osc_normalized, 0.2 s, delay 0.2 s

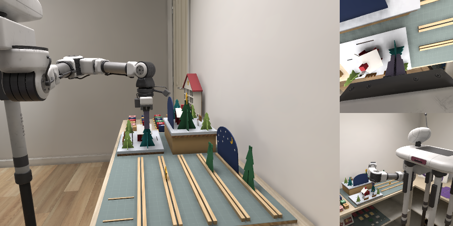R 604 165 118, 0 0 -100, -1 -100 0, 3. Base. Camera 571 -772 334, 13 98 -17, 99 -14 -1

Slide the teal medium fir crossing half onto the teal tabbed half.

[0.001, -0.001, 0.008, 0.000, 0.000, 0.000, 0.57, 0.000, 0.000, 0.000]
